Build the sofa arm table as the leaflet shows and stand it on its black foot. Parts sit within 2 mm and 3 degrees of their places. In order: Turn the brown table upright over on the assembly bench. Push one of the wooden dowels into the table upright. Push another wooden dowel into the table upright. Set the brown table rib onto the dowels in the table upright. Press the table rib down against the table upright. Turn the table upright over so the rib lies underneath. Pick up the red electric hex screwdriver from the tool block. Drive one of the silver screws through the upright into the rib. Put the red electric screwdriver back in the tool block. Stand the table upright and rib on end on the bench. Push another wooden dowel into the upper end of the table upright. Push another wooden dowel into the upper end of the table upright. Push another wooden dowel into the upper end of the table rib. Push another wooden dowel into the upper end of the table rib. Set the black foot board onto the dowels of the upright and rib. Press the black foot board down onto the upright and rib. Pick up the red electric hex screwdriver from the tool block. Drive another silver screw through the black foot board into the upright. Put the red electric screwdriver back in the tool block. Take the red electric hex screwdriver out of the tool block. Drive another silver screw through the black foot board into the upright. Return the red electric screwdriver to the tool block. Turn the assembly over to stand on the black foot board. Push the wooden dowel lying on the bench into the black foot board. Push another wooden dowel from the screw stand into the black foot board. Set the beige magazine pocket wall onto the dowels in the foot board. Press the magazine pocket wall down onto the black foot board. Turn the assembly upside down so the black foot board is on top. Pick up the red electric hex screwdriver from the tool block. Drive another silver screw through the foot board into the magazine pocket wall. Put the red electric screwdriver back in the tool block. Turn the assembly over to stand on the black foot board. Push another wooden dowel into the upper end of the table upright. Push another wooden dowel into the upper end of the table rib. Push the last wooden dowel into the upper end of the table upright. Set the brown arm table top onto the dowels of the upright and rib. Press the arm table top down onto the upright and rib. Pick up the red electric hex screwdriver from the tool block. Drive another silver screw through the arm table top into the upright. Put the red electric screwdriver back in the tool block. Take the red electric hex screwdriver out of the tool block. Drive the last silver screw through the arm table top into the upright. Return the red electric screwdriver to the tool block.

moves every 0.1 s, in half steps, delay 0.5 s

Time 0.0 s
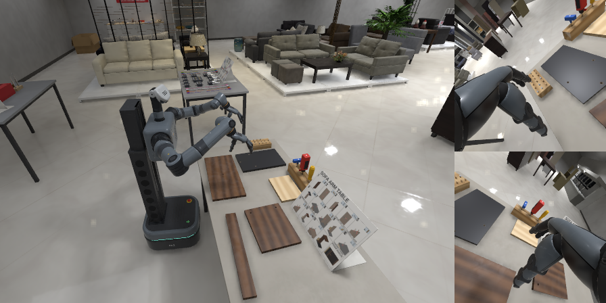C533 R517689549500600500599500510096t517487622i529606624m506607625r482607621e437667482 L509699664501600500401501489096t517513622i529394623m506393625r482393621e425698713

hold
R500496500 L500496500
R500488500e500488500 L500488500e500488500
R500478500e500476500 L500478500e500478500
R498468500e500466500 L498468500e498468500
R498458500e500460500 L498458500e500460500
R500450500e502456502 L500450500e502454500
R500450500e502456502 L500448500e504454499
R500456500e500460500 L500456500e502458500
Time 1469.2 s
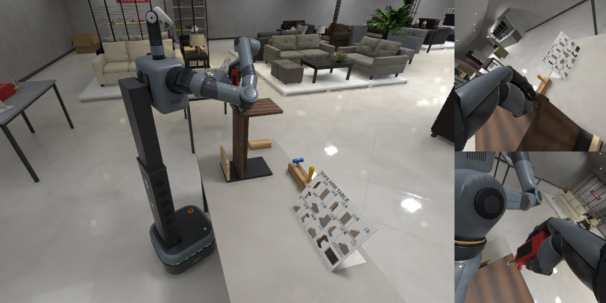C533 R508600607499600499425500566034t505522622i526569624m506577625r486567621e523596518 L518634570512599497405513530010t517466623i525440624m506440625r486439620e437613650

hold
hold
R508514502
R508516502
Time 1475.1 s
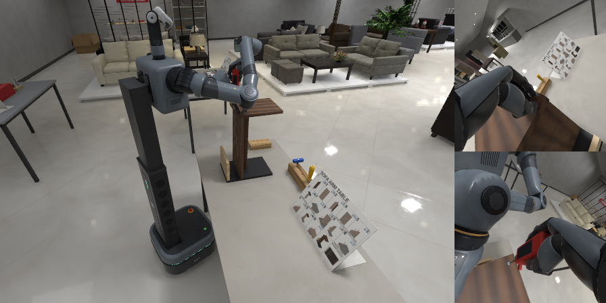C533 R509600607498600498418500558034t505522622i526570624m506577625r486567621e523595521 L518634570512599496405513530010t517467623i525440624m506440625r486439620e437613650

R504500499500500500500
hold
Lt500508502
Rt516546480
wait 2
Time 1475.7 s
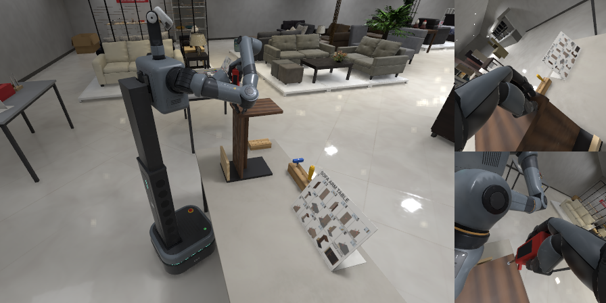C533 R509600607499600498418500557034t505522622i526570624m506577625r486566621e523595521 L518634570512599496405513530010t517466623i525440624m506440625r486439620e437613650

R504498501
R504496501499500498500
R502492499
R502490499
R504490499
R502492499t513546480m500481495 L500516500
R502484500 L500512500
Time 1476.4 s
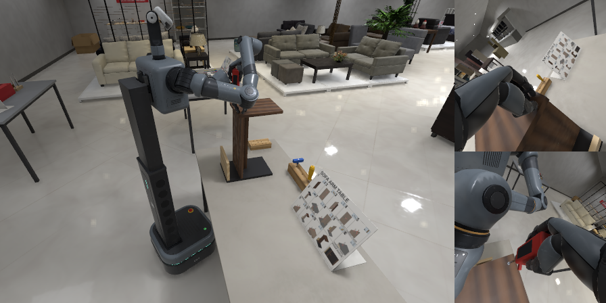C533 R509600607498600498417500556034t505522622i526570624m506577625r486567621e523595522 L518634570512599496405513530010t517466623i525440624m506440625r486439620e437613650

R502474500 L500508502
R500470500 L500504502
R498470500 L498498501
R498468500t513545480 L496486499t500506501
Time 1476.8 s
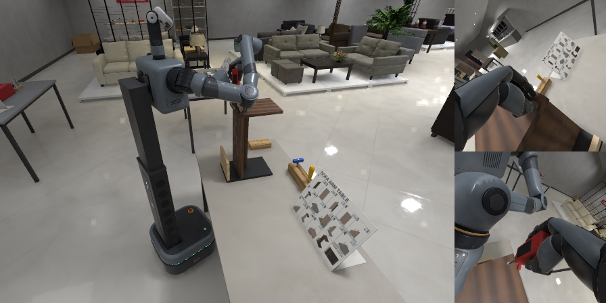C533 R509599607499600497417501556035t507522622i526570624m506576625r486566621e523595522 L518634570512599496405513530010t517466623i525440624m506440625r486439620e437613650

R498470500 L498472500
R498480500 L498460500t500496499e511478505
L498456500t500494499
L500472500
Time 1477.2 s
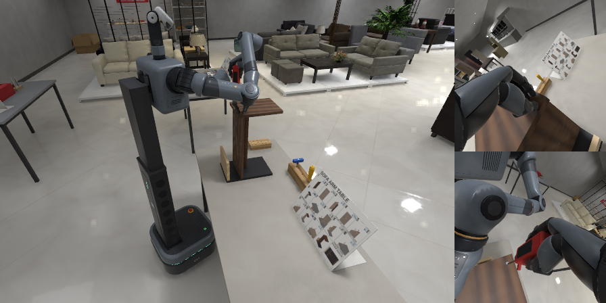C533 R510594607499600497417501556034t506522622i526570624m506576625r486567621e524591524 L518634570512599497405512530012t517468624i525440624m506440625r486439620e437613650

R500500500502500500500t513545481 Lt500496499
hold
hold
hold
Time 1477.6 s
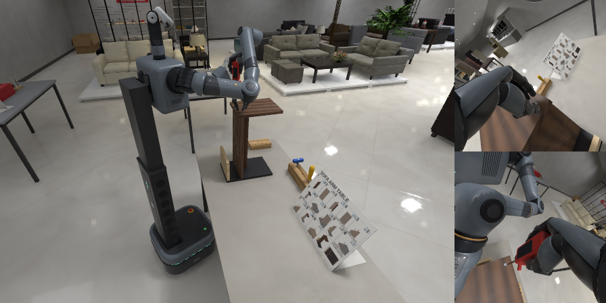C533 R510589607499600497417501556034t504523622i526570624m506576625r486567621e525590525 L518628570512599497405512530017t517473625i525440624m506440625r486439620e439610650

hold
R496498499
R494498499
hold
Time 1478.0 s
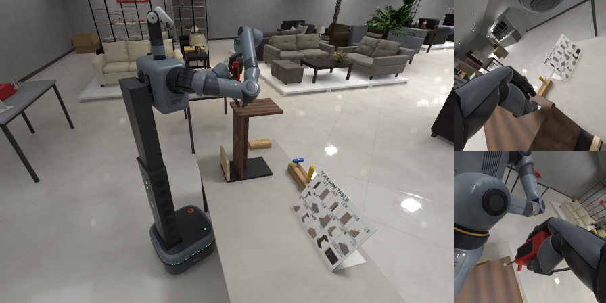C533 R510589607499600498417500556034t503523621i526570624m506577626r486567621e525590525 L518625570512599497405512530010t517467623i525440624m506440625r486439620e440608650

hold
L474498504500516500500
L450496511500532500500
L439496516498538500500
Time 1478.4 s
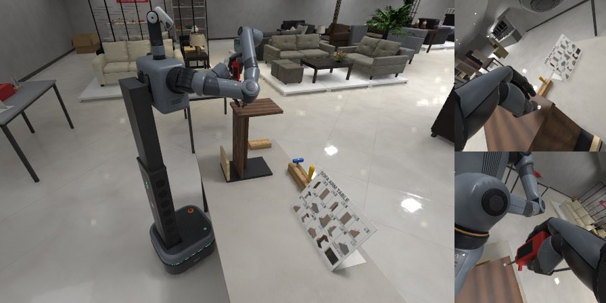C533 R510589607499600498417501556034t502523621i526570624m506577626r486567621e525590525 L518625570512599497405512530010t517466623i525440624m506440625r486439620e440608650

L438496518498538500500
L439494523500538502500
L442494527500538502500
L443494534500538502500
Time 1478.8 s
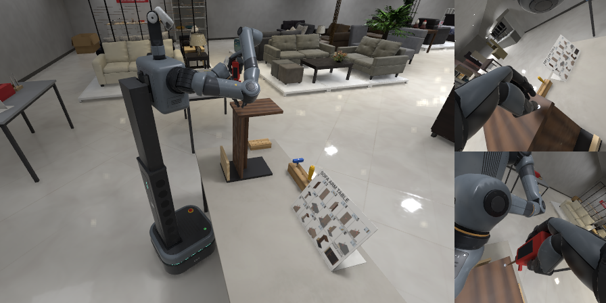C533 R509589607499600498417500556034t502523621i526570624m506577626r486567621e525590525 L516625570511599496407512534010t517466623i525440624m506440625r486439620e438609652

R500498500 L442494544500538502500
L442492556500536502500
Ri498474491m500479493 L441490568500536502500
L446488580500534502500
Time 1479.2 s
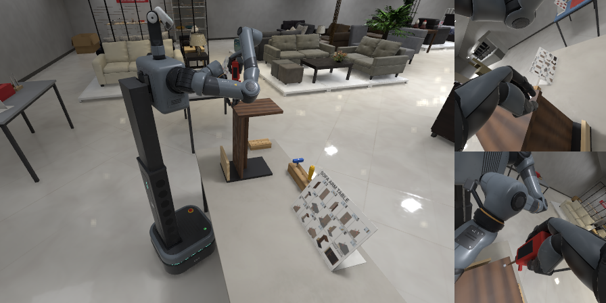C533 R509589607499600498417500556034t502523621i526570624m506577626r486567621e525590525 L501623575510599492422513562010t517466623i525440624m506440625r486439620e426608664

L453486587500530502500
L460482589500526502500
L466476591500522502500
L472470592500516502500
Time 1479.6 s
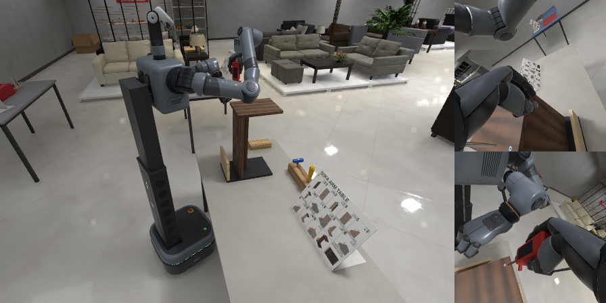C533 R509589607499600498417500556034t502523621i526570624m506577626r486567621e525590525 L490622584508599490440512579010t517466623i525440624m506440625r486439620e416606672

L478464591500512502500
L485456591
L491452588501504502500
L494450587
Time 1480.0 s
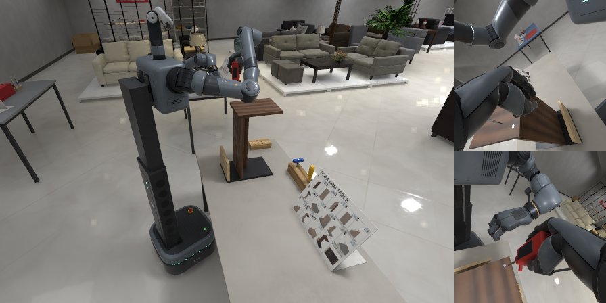C533 R509589608499600498417500556033t502523621i526569624m506577626r486567621e525590525 L479619602506599489459513590010t517466623i525440624m506440625r486439620e400601679

L496446587
L496446587
L497450582
L498468551
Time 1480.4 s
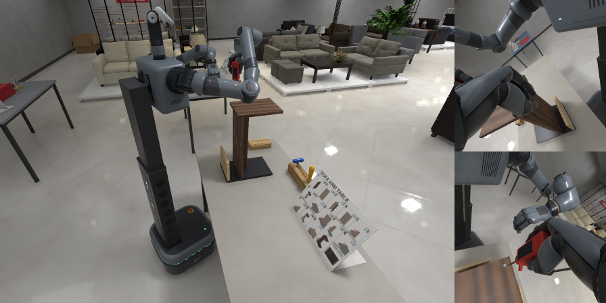C533 R509589607499600498417500556033t502523621i526569624m506577626r486567621e525590525 L474612622505599488468513594010t517466623i525440624m506440625r486439620e390597682

hold
hold
hold
hold
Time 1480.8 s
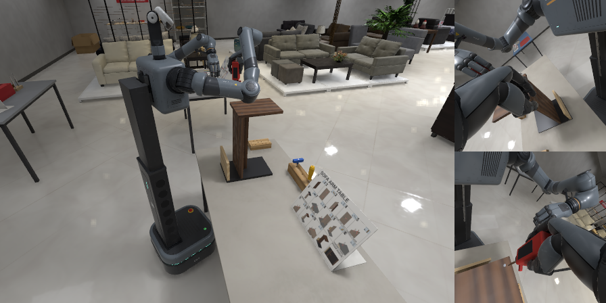C533 R509589607499600498417500556033t502523621i526569624m506577626r486567621e525590525 L473600641504599488469512594010t517466623i525440624m506440625r486439620e387591683

hold
hold
hold
R518494469500514500500
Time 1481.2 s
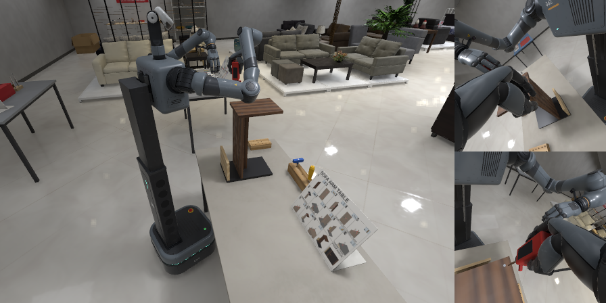C533 R509589608499600498417501556033t502523621i526569624m506577626r486567621e525590525 L473596647504599488468512594010t517466623i525440624m506440625r486439620e387589683

R539492439500528500500e496494421
R547490425500534500500e492492414
R545488422500534500500e486496421
R544490428500532500500e482492422
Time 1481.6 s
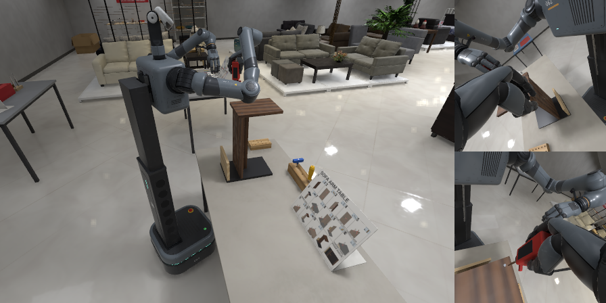C533 R509589607499600498417500556033t502523621i526569624m506577626r486567621e525590525 L473596647504599489468512594010t517466623i525440624m506440625r486439620e388589683

R544490434500532500500
R544490436498532500500
R542490434498534500500
R545494432498534500500
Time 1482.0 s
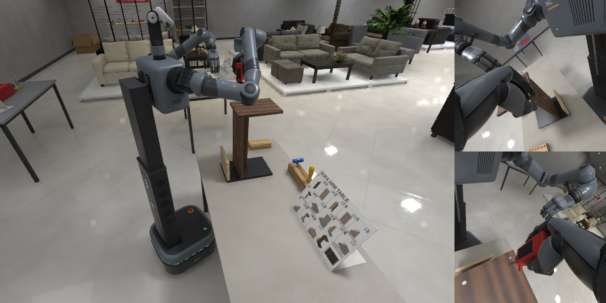C533 R516588598499600498428501570033t502523621i526569624m506577626r486567621e524589512 L473597648504599488468512594010t517466623i525440624m506440625r486439620e388590683

R547496431500532500500
R548498435500532498500
R551504442498532500500
R553508451498534500500
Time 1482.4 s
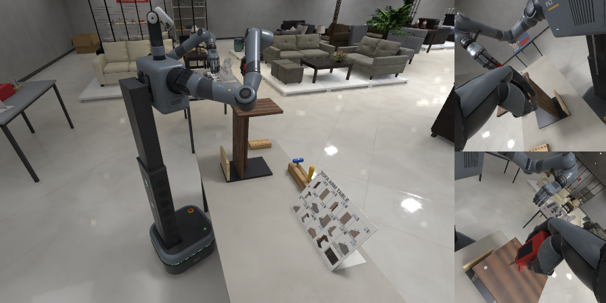C533 R527586581498600498451500587033t502523621i526569624m506577626r486567621e517587491 L473596647504599488468512594010t517466623i525440624m506440625r486439620e388590684

R554512455498534500500
R555516458498532500500
R557522460498532500500
R560526465500534498500
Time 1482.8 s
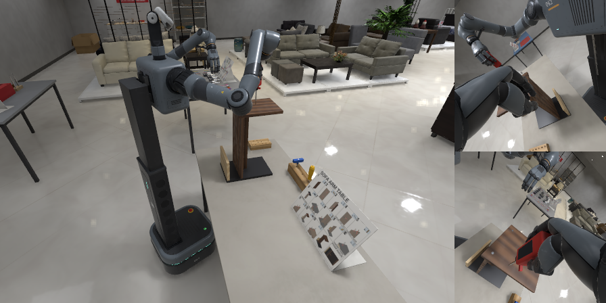C533 R537586568498600499471500596033t502523621i526569624m506577626r486567621e511586481 L473596647504599489468512594010t517466623i525440624m506440625r486439620e388590684

R563530470500532498500
R563534476498532500500
R566538481498534500500
R568542483499534498500
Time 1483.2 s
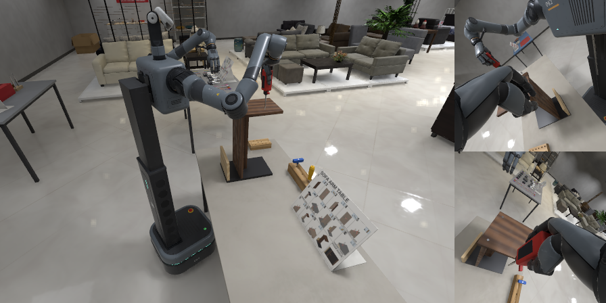C533 R549589558498600499496501600033t502523621i526569624m506577626r486567621e506588475 L473596647504599488468512594010t517466623i525440624m506440625r486439620e388590684

R567544485500532498500
R569544486500532498500
R569544486500534498500
R567544487500534498500
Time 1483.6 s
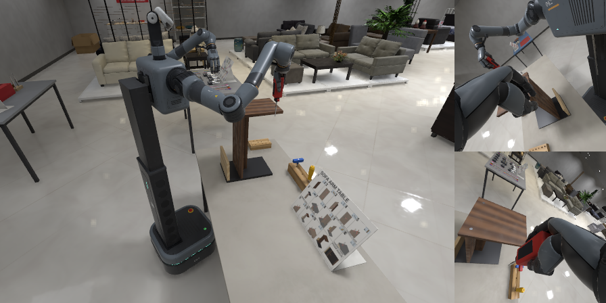C533 R565597550497600499525501597033t502523621i526569624m506577626r486567621e504590473 L473596647504599489468512594010t517466623i525440624m506440625r486439620e388590684

R564544489499534498500
R561540496499532498500
R557540501500532498500
R552540508500532498500
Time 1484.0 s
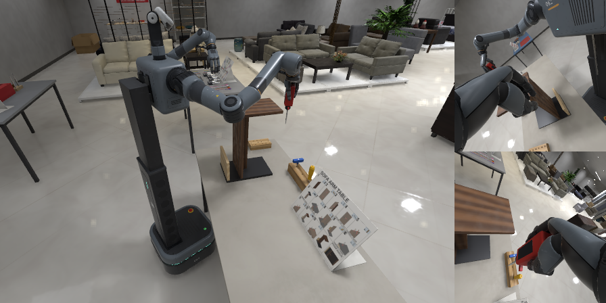C533 R580607547498600500548501588033t502523621i526569624m506577626r486567621e505591475 L473596647504599489468512594010t517466623i525440624m506440625r486439620e388590684

R546540515500534498500 L498500500
R542536520499534498500
R540536524499532498500
R534534529500532498500
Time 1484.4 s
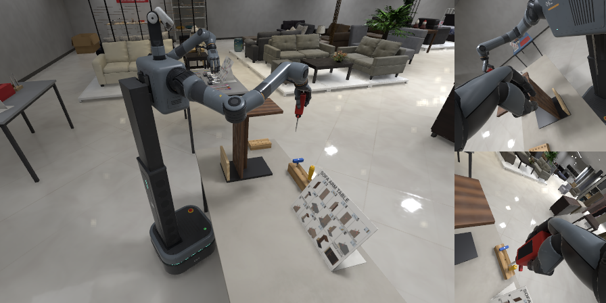C533 R595617544498600500569501573033t502523621i526569624m506577626r486567621e508593479 L473596647504599489468512594010t517466623i525440624m506440625r486439620e388590684

R531534534500534498500
R531532536500534498500
R528532537498532500500
R528532539498532500500
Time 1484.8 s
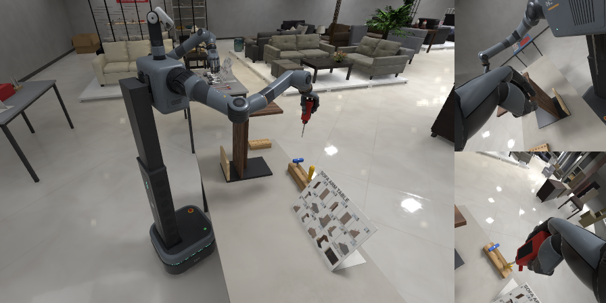C533 R604625547498600501583501555033t502523621i526569624m506577626r486567621e511596485 L473596647504599489468512594010t517466623i525440624m506440625r486439620e388590684

R528532539500532498500t516544482i498474490m500479492
R528534539500534498500
R526530537499532498500
R514516526499518498500
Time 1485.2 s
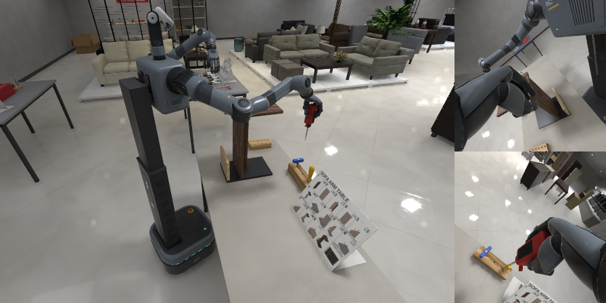C533 R612633553499600501595501532033t502523621i526569624m506577626r486567621e515601495 L473596647504599489468512594010t517466623i525440624m506440625r486439620e388590684

hold
R497494503
hold
hold
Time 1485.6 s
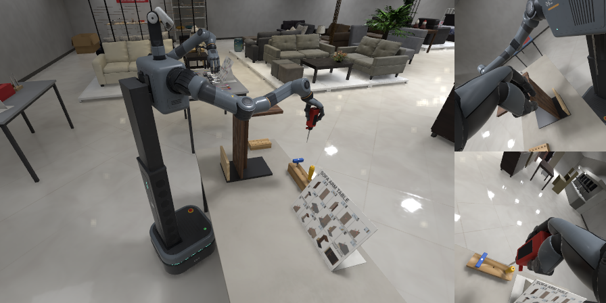C533 R619643561499600502600501505033t502523621i526569624m506577625r486567621e519604512 L473596647504599489468512594010t517466623i525440624m506440625r486439620e388590684

hold
hold
R501496504
R500496502
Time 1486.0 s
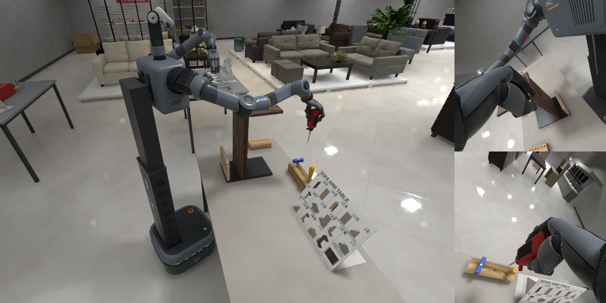C533 R621644563499600501600501500033t502523621i526569624m506577625r486567621e520604514 L473597647504599489468512594010t517466623i525440624m506440625r486439620e388590684

hold
hold
hold
R498500500 L498502500
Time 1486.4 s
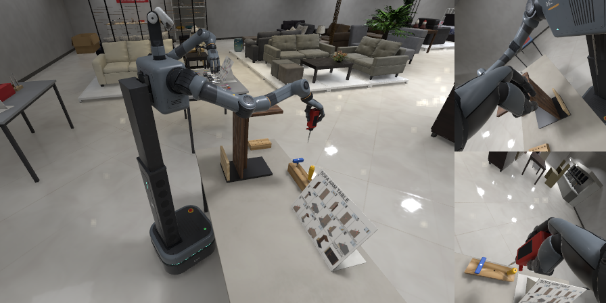C533 R621644563500600501600500500033t502523621i526569624m506577625r486567621e520604514 L473596647504599489468512594010t517466623i525440624m506440625r486439620e388590683

R500508500e502506500 L498510500e498510500
R500518502e502518500 L498522500e500522500
R498528500e502530500 L500532502e500532500
R498538500e500536500 L500540502e498538500
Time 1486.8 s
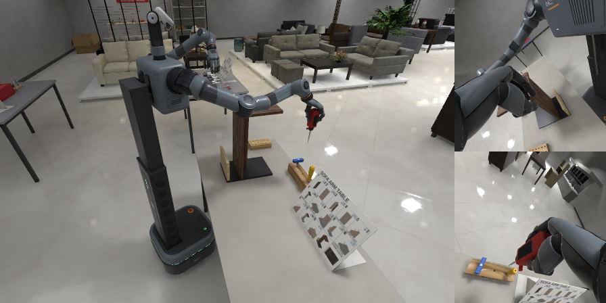C533 R621644564500600501600500500033t502523621i526569624m506577625r486567621e520604514 L473596647504599489468512594010t517466623i525440624m506440625r486439620e388590684

R498542500e500538502 L498544500e496540499
R498538500e500536502 L498542500e496538499
R498528500e502530500 L498532500e500532500
R498524500e502528500 L498528500e500530500
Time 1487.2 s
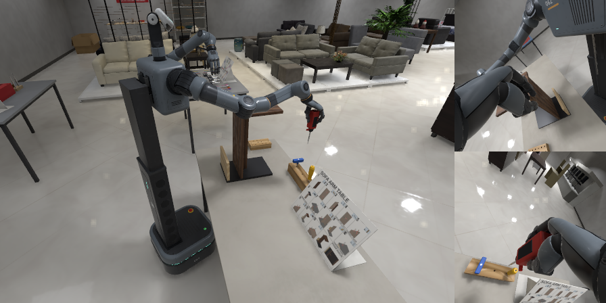C533 R621647564500600501600500500033t502523621i526569624m506577625r486567621e520608514 L473600647504599489468512594010t517466623i525440624m506440625r486439620e387594683

R498524500e502530500 L498526500e500530502
R498530500e502532500 L498532500e500532502
R500530500e502532500 L498534500e500534500
R500530500e502532500 L498532500e500534500
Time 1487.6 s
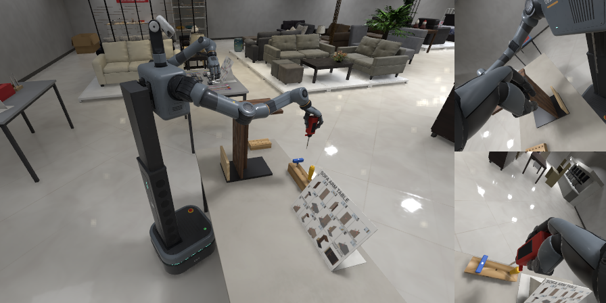C533 R621657564500600501600500500033t502523621i526569624m506577625r486567621e520616514 L473609647504599489468512594010t517466623i525440624m506440625r486439620e387602683

R498530500e502534500 L498532500e500534500
R498532500e500534500 L498534500e500534500
R498532501e502534500 L498536500e498536500
R498530501e502534500 L498534500e500536500
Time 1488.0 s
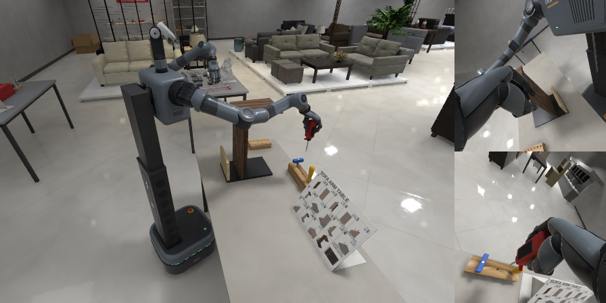C533 R621664564500600501600500500033t502523621i526569624m506577625r486567621e520623514 L473616647504599489468512594010t517466623i525440624m506440625r486439620e387609683

R498530500r500500501e502534500 L498532501e500536500
R500528500e502534500 L498532501e500534500
R498534500e502538500 L498538500e500538500
R498536500e500538500 L498538500e500538500
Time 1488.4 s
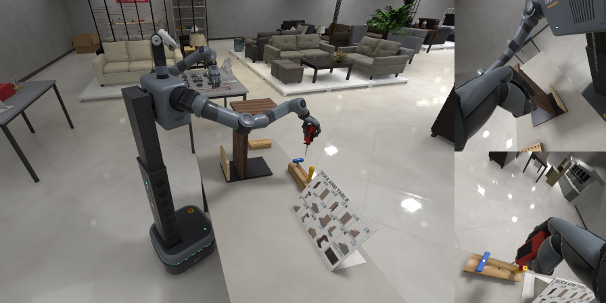C533 R621670564500600501600500500033t502523621i526569624m506577625r486567621e520629514 L473623647504599489468512594010t517466623i525440624m506440625r486439620e387615683

R498536500e500536500 L498538500e500538500
R500530500e502534500 L498534500e500534500
R498532500e502536500 L498534500e500536500
R498528500e502534500 L498530500e502534500
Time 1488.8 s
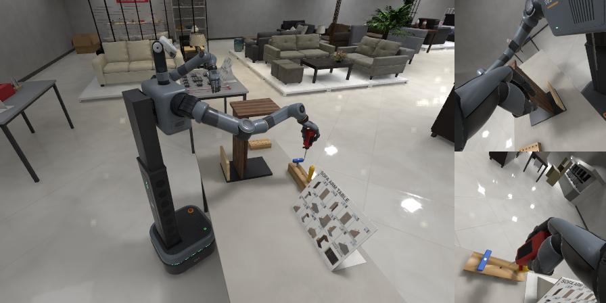C533 R621679564500600501600500500033t502523621i526569624m506577625r486567622e520639514 L473632647504599489468512594010t517466623i525440624m506440625r486439620e387625683

R498520500e502530500 L498522500e504530501
R500506500e502518500 L498510500
Re502504500
L498500500
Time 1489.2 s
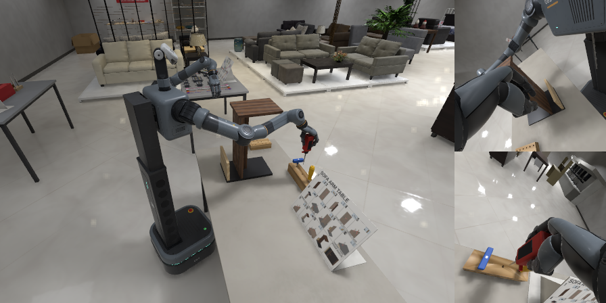C533 R621686564500600501600500500033t502523621i526569624m506577625r486567622e520645514 L473639647504599489469512594010t517466623i525440624m506440625r486439620e387631683

hold
hold
R498516500
R499532498500502498500
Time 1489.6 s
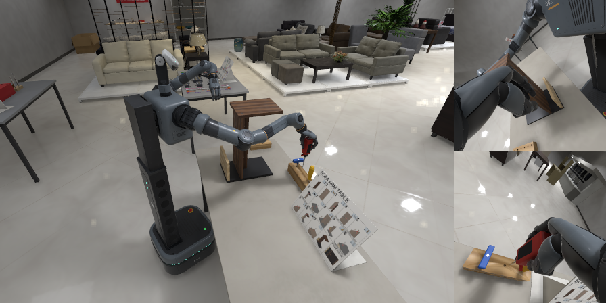C533 R621691564500600501600500500033t502523621i526569624m506577625r486567622e520651514 L473644647504599489468512594010t517466623i525440624m506440625r486439620e388637683

R497538497501502496500
R499534498501500496500
R497534497503500497500
R499532498503500497500
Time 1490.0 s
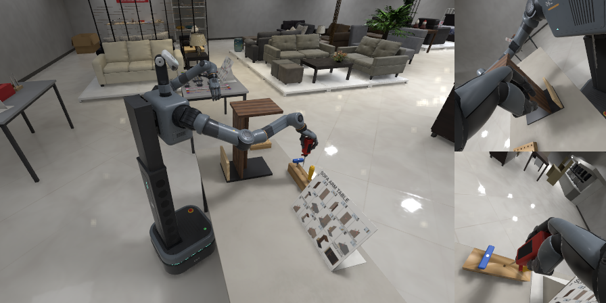C533 R621691564500600501600500500033t502523621i526569624m506577625r486567622e520651514 L473644647504599489468512594010t517466623i525440624m506440625r486439620e388637683

R499520498
R498504500
hold
hold
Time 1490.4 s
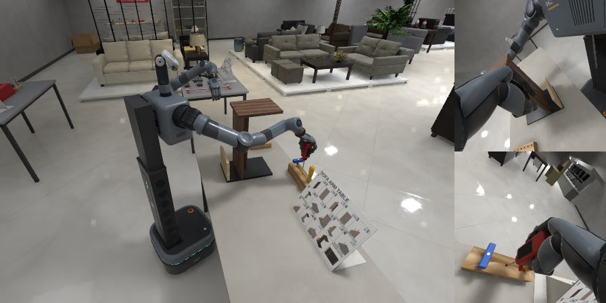C533 R621700563502600502600498499034t502523621i526569624m506577625r486567622e518655514 L473644647504599489468512594010t517466623i525440624m506440625r486439620e388637683

hold
hold
hold
R500496498
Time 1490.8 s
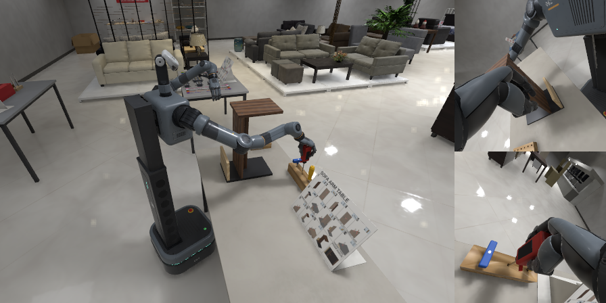C533 R621704563503600503600497499034t502523621i526569624m506577625r486567622e517657513 L473644647504599489468512594010t517466623i525440624m506440625r486439620e388637683

hold
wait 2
R498498501
R499500504
R499502504
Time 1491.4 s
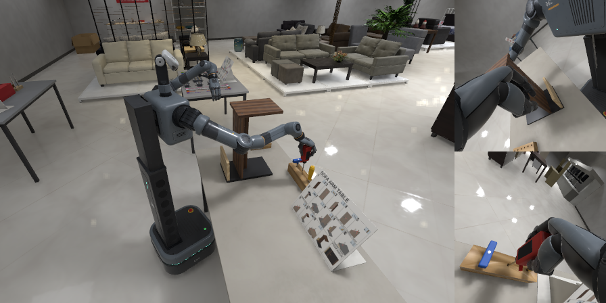C533 R621704563503600503600497499034t502523621i526569624m506577625r486567622e517657513 L473644647504599489468512594010t517466623i525440624m506440625r486439620e388637683

R500504502
R498506500
R498506500t515543483r500499499
R498506500
R498506500
R498506500
